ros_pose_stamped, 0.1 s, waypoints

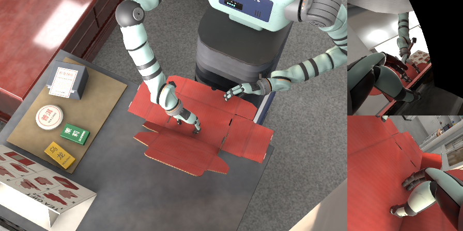R 470 -24 816, 7 0 -100, -3 100 0, 48, tips 13 9 105, 18 70 106, 3 70 105. L 298 71 818, 61 -53 -58, -44 39 -81, 54, tips 13 -6 105, 18 -72 105, 3 -72 105. Base. Camera 1112 246 2420, -37 -19 -91, -45 89 0
right_pose: {position: {x: 0.4703, y: -0.0237, z: 0.8158}, orientation: {x: -0.014, y: 0.999, z: -0.002, w: 0.033}}
right_gripper: {position: 0.0485}
right_thumb: {thumb_x: 0.0126, thumb_y: 0.0087, thumb_z: 0.1048}
right_index: {index_x: 0.0180, index_y: 0.0698, index_z: 0.1058}
right_middle: {middle_x: 0.0030, middle_y: 0.0698, middle_z: 0.1052}
left_pose: {position: {x: 0.2977, y: 0.0709, z: 0.8175}, orientation: {x: -0.366, y: 0.811, z: -0.415, w: 0.189}}
left_gripper: {position: 0.0538}
left_thumb: {thumb_x: 0.0125, thumb_y: -0.0057, thumb_z: 0.1047}
left_index: {index_x: 0.0180, index_y: -0.0722, index_z: 0.1053}
left_middle: {middle_x: 0.0034, middle_y: -0.0720, middle_z: 0.1052}
base: {forward: 0.0000, left: 0.0000, turn_left: 0.000}

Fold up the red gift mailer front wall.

right_pose: {position: {x: 0.4694, y: -0.0238, z: 0.8102}, orientation: {x: -0.013, y: 0.999, z: -0.008, w: 0.033}}
right_gripper: {position: 0.0483}
right_index: {index_x: 0.0178, index_y: 0.0700, index_z: 0.1053}
right_middle: {middle_x: 0.0030, middle_y: 0.0698, middle_z: 0.1044}
left_pose: {position: {x: 0.3059, y: 0.0715, z: 0.8602}, orientation: {x: -0.381, y: 0.810, z: -0.412, w: 0.169}}
left_gripper: {position: 0.0526}
left_thumb: {thumb_x: 0.0125, thumb_y: -0.0061, thumb_z: 0.1047}
left_index: {index_x: 0.0180, index_y: -0.0724, index_z: 0.1053}
left_middle: {middle_x: 0.0033, middle_y: -0.0722, middle_z: 0.1053}
base: {forward: 0.0001, left: -0.0001, turn_left: -0.001}
